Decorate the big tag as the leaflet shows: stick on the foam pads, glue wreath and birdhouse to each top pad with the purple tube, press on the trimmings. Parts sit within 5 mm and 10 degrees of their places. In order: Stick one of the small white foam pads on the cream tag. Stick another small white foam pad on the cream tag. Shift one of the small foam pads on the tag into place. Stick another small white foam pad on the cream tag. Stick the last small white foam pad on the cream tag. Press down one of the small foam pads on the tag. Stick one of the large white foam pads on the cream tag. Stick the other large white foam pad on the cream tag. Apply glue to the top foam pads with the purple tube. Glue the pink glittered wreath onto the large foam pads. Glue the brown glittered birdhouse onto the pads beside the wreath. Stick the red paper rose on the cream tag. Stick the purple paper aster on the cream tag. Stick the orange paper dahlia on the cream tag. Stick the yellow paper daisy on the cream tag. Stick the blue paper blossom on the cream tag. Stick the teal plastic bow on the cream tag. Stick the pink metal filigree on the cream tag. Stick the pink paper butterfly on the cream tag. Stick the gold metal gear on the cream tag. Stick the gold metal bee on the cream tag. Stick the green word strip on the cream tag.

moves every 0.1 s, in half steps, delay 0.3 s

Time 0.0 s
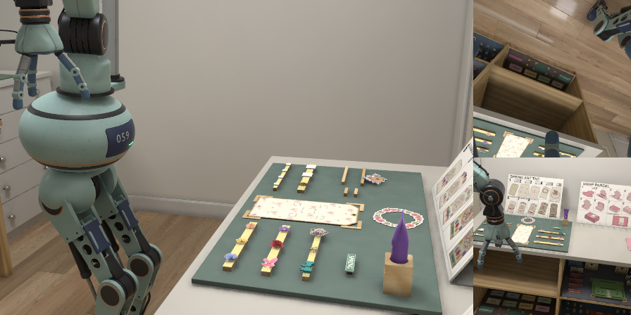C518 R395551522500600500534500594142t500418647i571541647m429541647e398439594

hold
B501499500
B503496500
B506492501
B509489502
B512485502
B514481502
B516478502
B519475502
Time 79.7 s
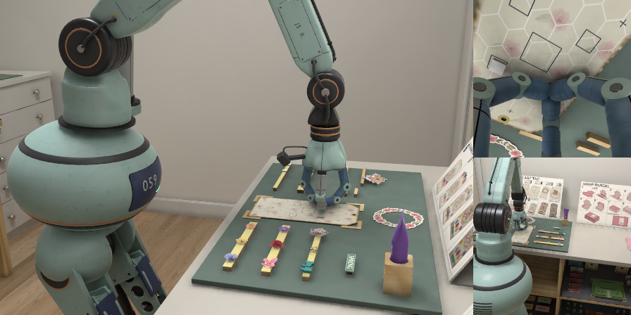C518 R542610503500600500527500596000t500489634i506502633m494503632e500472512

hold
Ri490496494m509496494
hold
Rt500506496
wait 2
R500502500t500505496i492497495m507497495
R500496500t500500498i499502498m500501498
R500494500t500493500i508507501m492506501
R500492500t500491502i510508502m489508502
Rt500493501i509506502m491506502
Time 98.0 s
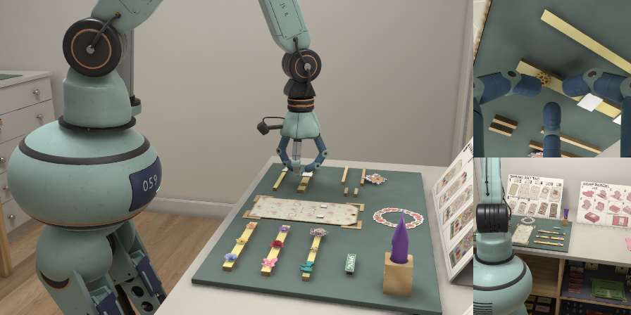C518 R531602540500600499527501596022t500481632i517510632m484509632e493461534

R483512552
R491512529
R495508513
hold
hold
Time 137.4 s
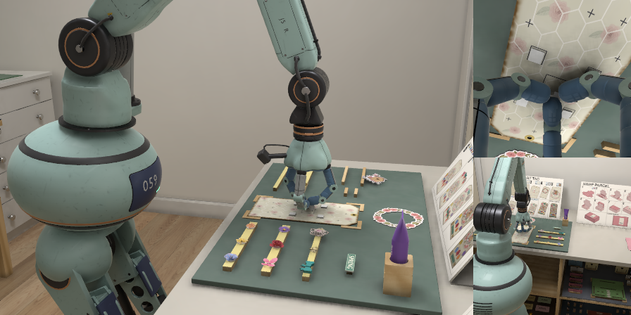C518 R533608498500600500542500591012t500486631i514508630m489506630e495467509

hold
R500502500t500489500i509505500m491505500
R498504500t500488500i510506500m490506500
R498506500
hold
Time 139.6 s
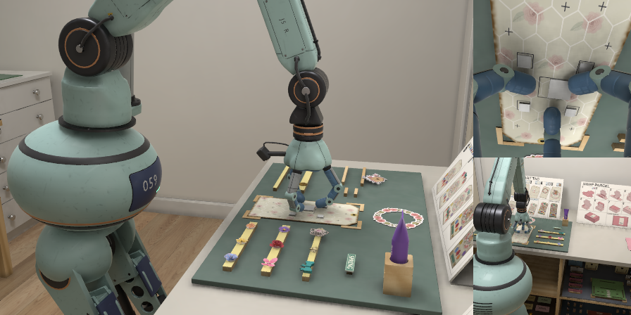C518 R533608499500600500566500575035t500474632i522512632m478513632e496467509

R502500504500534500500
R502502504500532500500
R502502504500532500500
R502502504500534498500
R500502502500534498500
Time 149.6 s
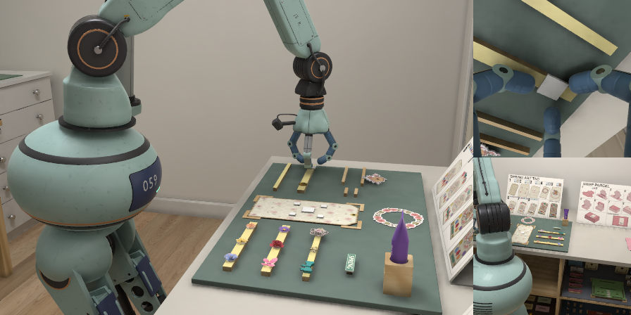C518 R543608564500600500527500596036t500474633i522513633m478513633e499472547

hold
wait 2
Rt500507500i496498500m505497500
hold
Ri496497500m505497500
Rt500503500i496497500m501499499
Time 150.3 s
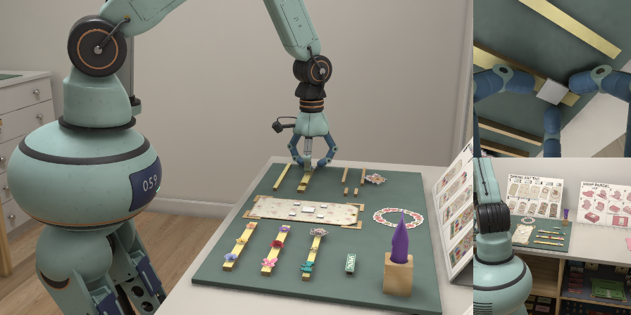C518 R543609564500600500527500596033t500475633i522513633m479512633e499472547

Rt500502500i496497500m500500499
Rt500503500i499500500
Rt500504499i500501499
Rt500504499
Rt500499500i499500500
Rt500501499i496498499m504497498
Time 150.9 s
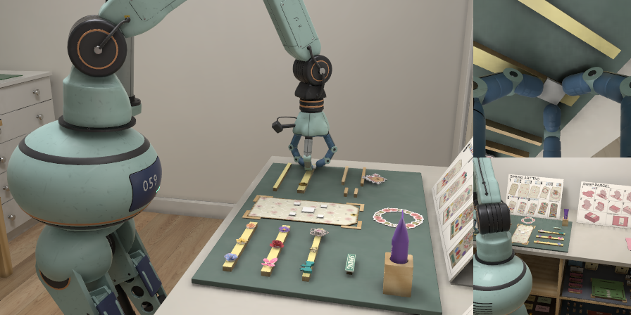C518 R543609564500600500527500596023t500484633i518510633m480512633e499472547

Rm504498498
Rt500501499i496498498
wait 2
R500498500
R500494498
R497488490
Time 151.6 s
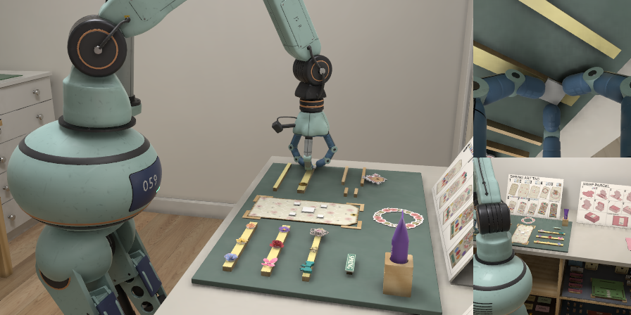C518 R543609564500600500527500596023t500484632i518509633m481511633e499472547

R496484478
R493482454
R491482429
R487486411
R486490403
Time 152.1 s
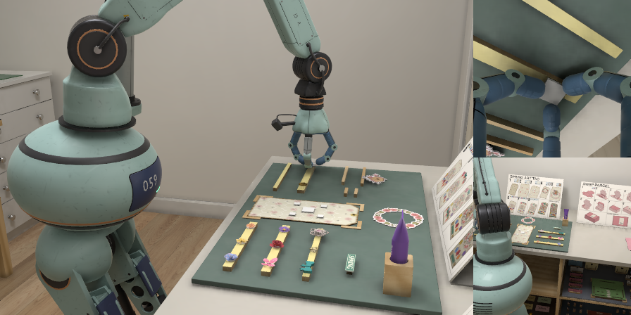C518 R543605559500600500527500596023t500484632i518509633m481511633e498469544

R484494401
R486496403
R486500403
R486502403
R486504403
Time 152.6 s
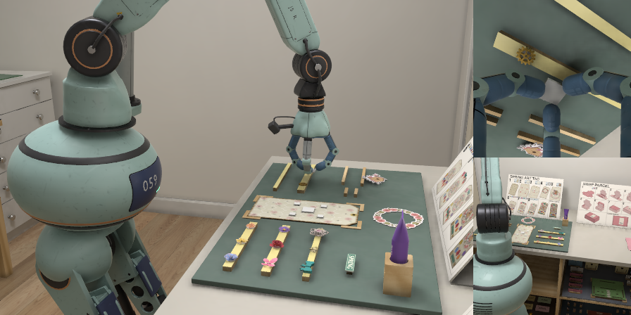C518 R538603533500600501527499596023t500484632i518509633m481511633e495464529

R486506401
R487510409
R488514423
R493514448
R495514470
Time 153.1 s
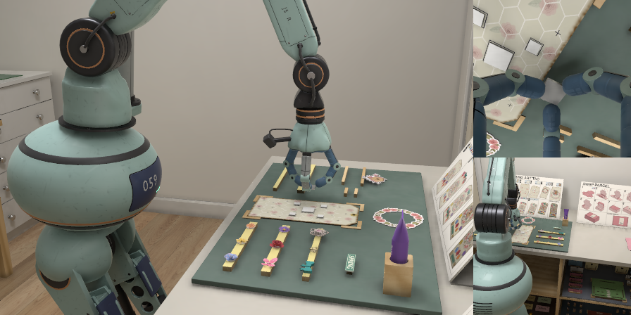C518 R534604506500600501527499596023t500484632i518509633m481511633e494464514

R497510488
R500504498498500500500
hold
hold
R500504500
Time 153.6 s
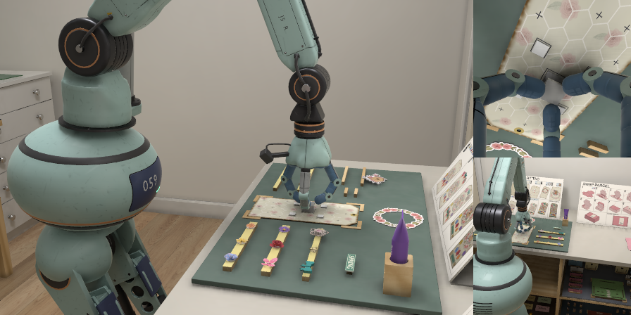C518 R533607499500600500527500596023t500484632i518509633m481511633e495467509

R498510500
R498512500
R500510500i495499497
R500506500
hold
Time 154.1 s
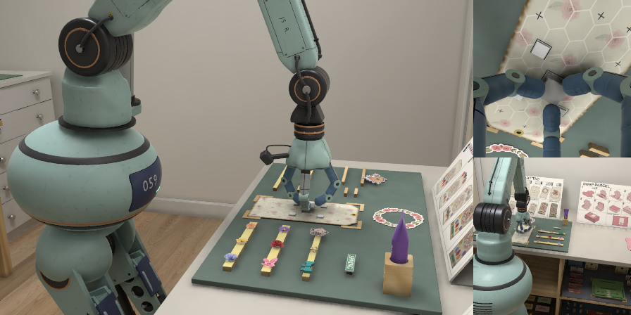C518 R533608499500600500527500596023t500484632i518509633m481511633e496468509

hold
Rt500501500i497499498m503499498
Rt500501500i499500500m501500500
R500498500t500499500i501501500m499501500
R500496500t500496500i503502500m497502500
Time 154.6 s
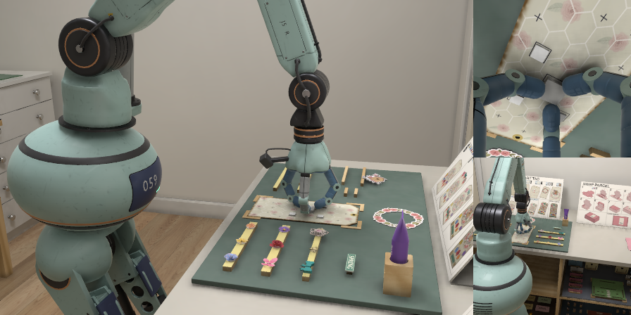C518 R533609499500600500527500596023t500484632i517509633m480510633e496468509

R500494500t500494500i505503500m495503500
R500494500t500494500i503502500m499501500
R500496500t500496500
R500498500t500497500
hold
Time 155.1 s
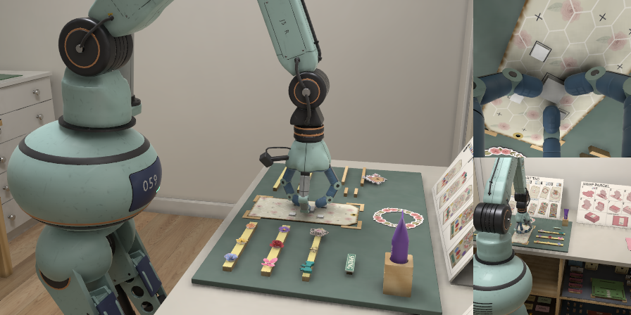C518 R533608499500600500527500596031t500479632i521511633m477513633e496468509

hold
Rt500505500i495498500m505498500
hold
Ri495497500m505497500
Rt500503500i495497499m505497499
Rt500503501i495497500m505497500
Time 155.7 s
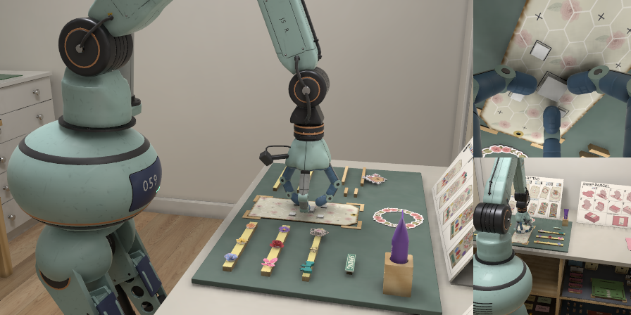C518 R533608499500600500527500596026t500479632i518511633m482511633e496467509

R502500502t500503500i496497500m504497500
Rt500504500i496497500m504497500
R500502500t500505500i495497500m505497500
Ri495498500m505498500
Rt500505500i495498500m505498500
